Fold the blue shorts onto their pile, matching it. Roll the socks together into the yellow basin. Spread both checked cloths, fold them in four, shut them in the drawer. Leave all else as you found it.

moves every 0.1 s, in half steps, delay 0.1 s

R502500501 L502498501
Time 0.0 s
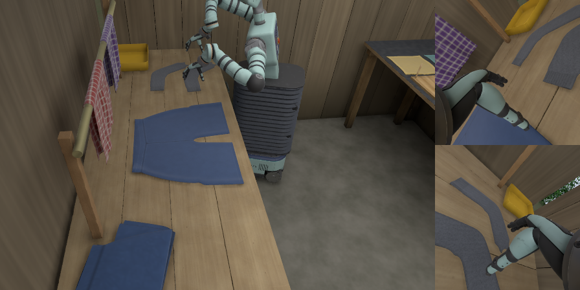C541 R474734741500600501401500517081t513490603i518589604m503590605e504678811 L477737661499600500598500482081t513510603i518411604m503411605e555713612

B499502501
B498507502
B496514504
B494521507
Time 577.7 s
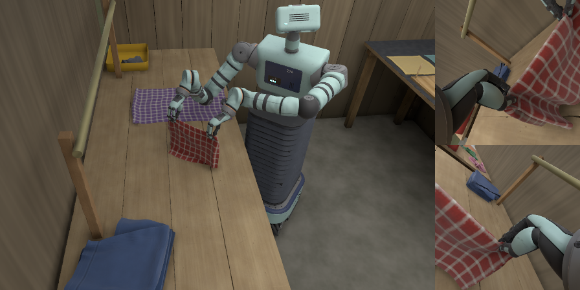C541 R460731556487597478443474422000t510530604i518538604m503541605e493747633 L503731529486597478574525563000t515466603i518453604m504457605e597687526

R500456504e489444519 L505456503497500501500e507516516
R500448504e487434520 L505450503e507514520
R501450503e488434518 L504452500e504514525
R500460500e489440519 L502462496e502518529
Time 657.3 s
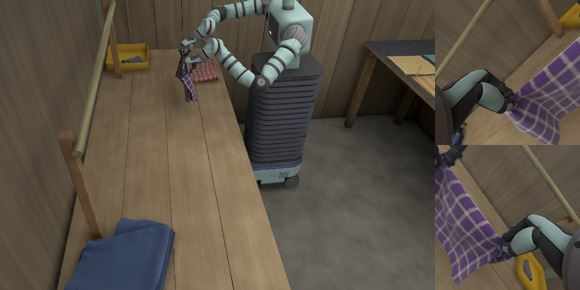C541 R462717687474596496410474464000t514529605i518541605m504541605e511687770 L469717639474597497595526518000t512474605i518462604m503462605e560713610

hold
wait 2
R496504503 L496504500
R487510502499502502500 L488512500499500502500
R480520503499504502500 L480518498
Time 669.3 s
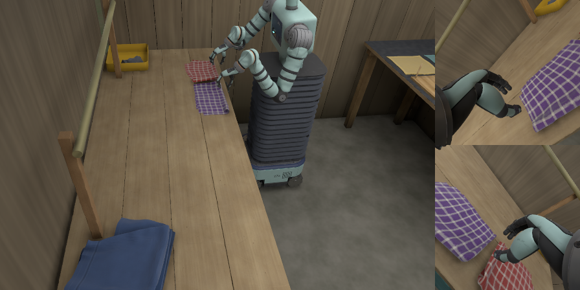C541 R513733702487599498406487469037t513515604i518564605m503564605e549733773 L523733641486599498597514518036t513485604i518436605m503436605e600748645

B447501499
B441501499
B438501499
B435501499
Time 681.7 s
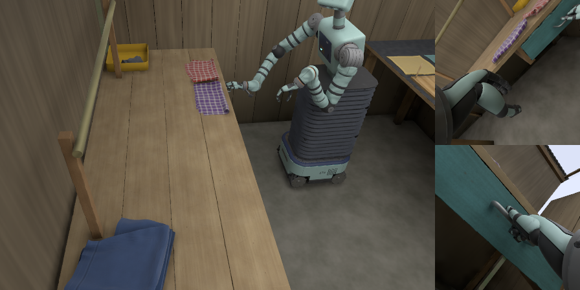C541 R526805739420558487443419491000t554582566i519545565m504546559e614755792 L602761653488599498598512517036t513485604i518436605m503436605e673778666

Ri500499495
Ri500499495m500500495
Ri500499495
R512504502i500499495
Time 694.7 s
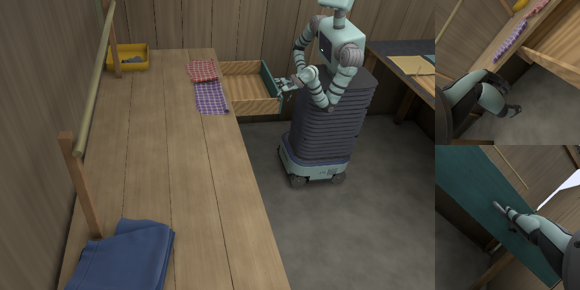C541 R612805752440580491421439489000t555579568i519568588m504582594e658764831 L602761653488599498598512517036t513485604i518436605m503436605e673778666

Rt503496503m500491499
R504506502t503496503m500493499
Rt503496502
hold
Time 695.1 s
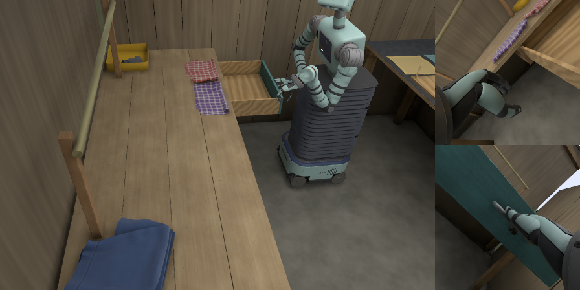C541 R613805752440580491421439489000t555579568i519568588m504572593e658764831 L602761653488599498598512517036t513485604i518436605m503436605e673778666

R502506501t503497502
Rt504496503
hold
Rt503497503
R498498499
R496492500
R493488501
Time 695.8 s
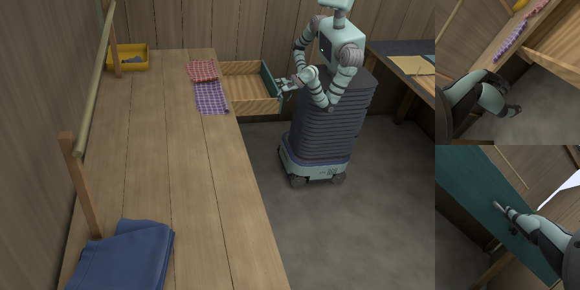C541 R613804752440580491421440488000t557578569i519568588m504571593e657764831 L602761653488599498598512517036t513485604i518436605m503436605e673778666

R492486498t499500500
R492484498t497503498
R494484499t497503497
R496484500e490496501
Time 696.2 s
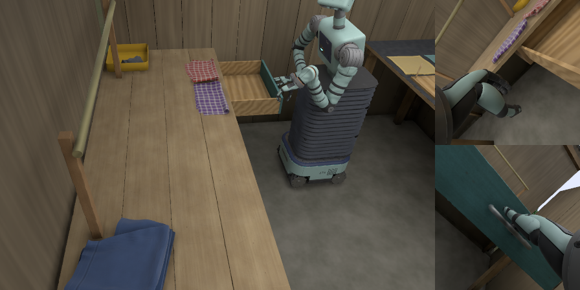C541 R611801752440580492421440488000t556578569i519568588m504571593e657763831 L602761653488599498598512517036t513485604i518436605m503436605e673778666

R498484499t499501499e490496501
R498484499
R498482499
R498476499m500503501
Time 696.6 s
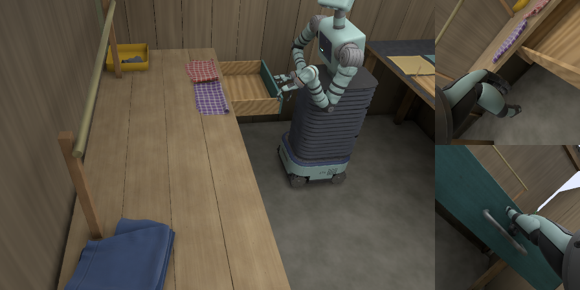C541 R610798752440580492421440488000t554580567i519568588m504568593e655763832 L602761653488599498598512517036t513485604i518436605m503436605e673778666

R499472497
R499480497m500504501
Rm500505501
hold
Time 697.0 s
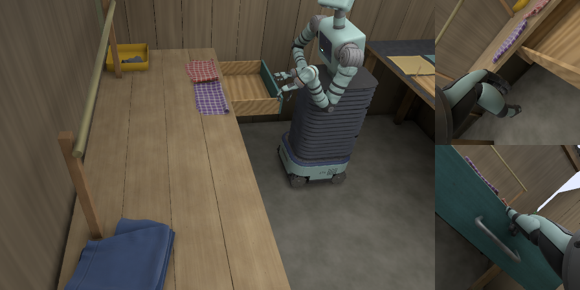C541 R610793751440580492421439488000t554580567i519568588m504568593e656762832 L602761653488599498598512517036t513485604i518436605m503436605e673778666

Rm500506501
R500498500 L500500500t500503500i500497500m500497500
R503484499m499507501 L495496502500502504500t500509500i500491500m500492500
R504466497 L487494507498502508500t500514500i500486500m500487500e507500472
R504450497m500506500e492498502 L478492515498504512500t500517500i500484500m500484500e507498454
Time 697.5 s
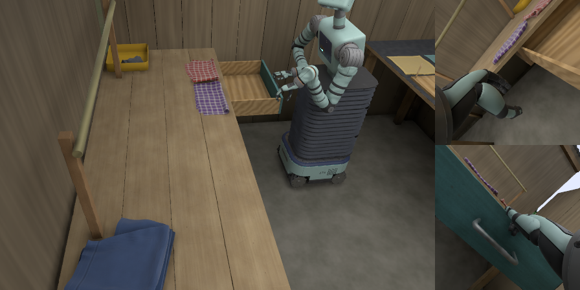C541 R611789751440580492421440488000t554580567i519568588m504571594e656762832 L601760653486599497598515516052t513493605i518428605m503428605e674778663

R496438495e487498499 L468488526498504515500t500518499i500486500m500483500e504496447
R475440491m500498500e479500493 L457488536498504517500i500491499m500487500e496490441
R456448489m500496500e468500487 L450490545497504519500i500494499m500493500e488486443
R446462491e461496488 L449494552499504518500e480488466
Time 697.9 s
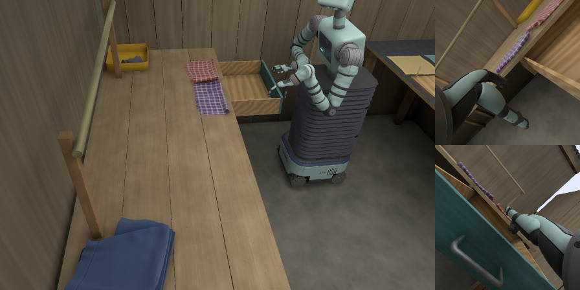C541 R605777749440580492421440488000t554580567i519568588m504573594e651762831 L591757661474596496596527513081t513510604i518414605m503411605e672776652

R444476494e461490492 L450496553500504516500
R443484500e462484499 L454494555501506514500
R442488507m500499500e462478507 L455496557499506513500
R440490510e463474509 L455498557499506513500
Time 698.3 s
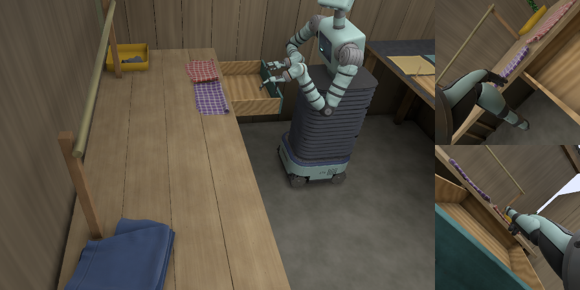C541 R592773749440580492421440488000t554580567i519568588m504571594e642759830 L580757673464593496593536509081t513510603i518412605m503410605e666774652

R436490513e464470512 L455496557499506513500
R435490514e465468513 L457498556499506513500
R436490517e467466514 L457500556499506513500
R437490518e470466513 L456498555499506513500e466488504
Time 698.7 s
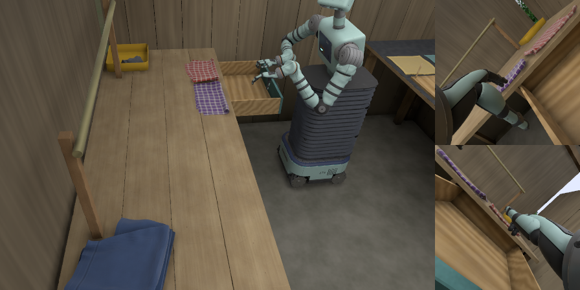C541 R578771752440580492421440488000t554580567i519568588m504571594e635752833 L570756685455589497589545505081t513510603i518412605m503410605e659773655

R439488519e471466511 L457498554500504512500e460484498
R438486521499500502500e473464512 L458500552501504510500e458480497
R438484521e475464512 L458500552501504510500e460482506
R439482523499500502500e477464512 L458500552501504510500e459480507
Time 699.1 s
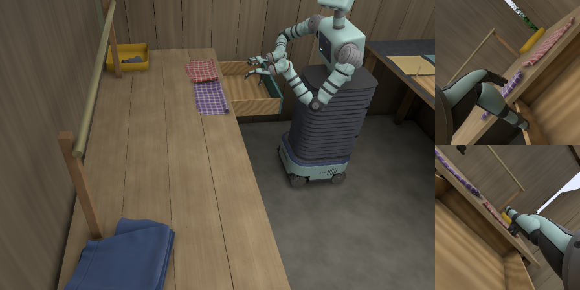C541 R563768757440579492422439488000t554580567i519568588m504571594e629744836 L560756697448585498585552502081t513510603i518412605m503410605e650769656

R439482528499500502500e480464512 L458502552501504510500e453474502
R438482530500500504500e483462511 L457502549501504510500e456472505
R437480531 L458502548500504509500e462474515
R438480534 L459502550501504507500e457470513
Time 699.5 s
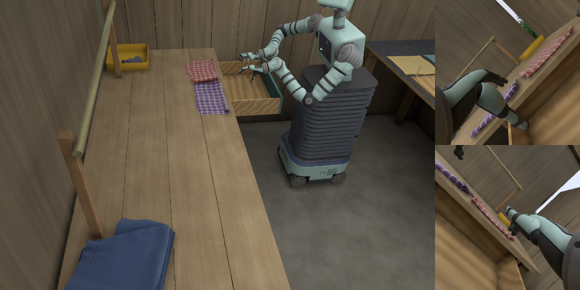C541 R549764763438578491423438488000t554580567i519568588m504571594e624736838 L550757709442582500582558500081t513510603i518412605m503410605e641763658

R440480533499500502500 L460502547502504508500e456468510
R451482528 L466502536501504507500e463470505
R466486520 L477500526502502505500e470472501
R484492512 L491500513501502503500e483482498
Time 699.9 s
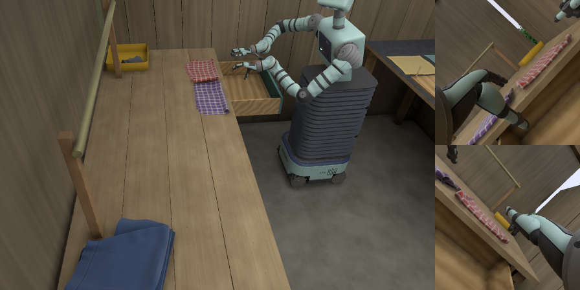C541 R538761770438578491423437488000t554580567i519568588m504571594e622730840 L542757717439579501579562498081t513510603i518412605m503410605e633757660

Le495494497
hold
hold
hold
hold
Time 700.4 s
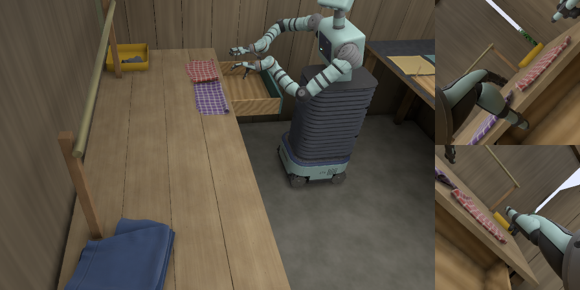C541 R537761770438578491423437488000t554580567i519568588m504571594e622729840 L542757718438579502579562497081t513510603i518412605m503410605e632756659

L501498498
R504500497 L502498496
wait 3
Rt502498501i500500501
Rt510483511i500505509m500502502
Rt506457527i499513515m500506505
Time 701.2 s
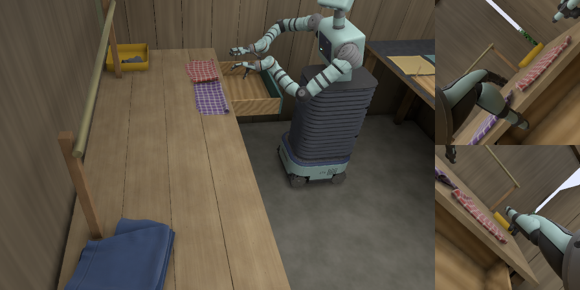C541 R538761770438578491423437488000t555579568i519568590m504571594e622730840 L542757718438579502579562497081t513510603i518412605m503410605e632756659

Rt483434535i499515514m500515510
Rt453427525i499512507m500515509
Rt457449511m500509505
Rt470472499i499503499m500505501
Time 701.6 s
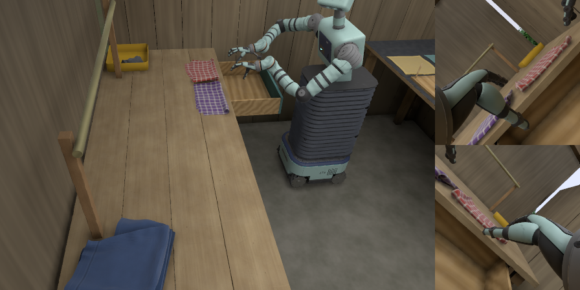C541 R538761770438578491423437488067t534507606i518587605m504587605e622730840 L542757718438579502579562497081t513510603i518412605m503410605e632756659

hold
Rt494495498
hold
Rt498499500
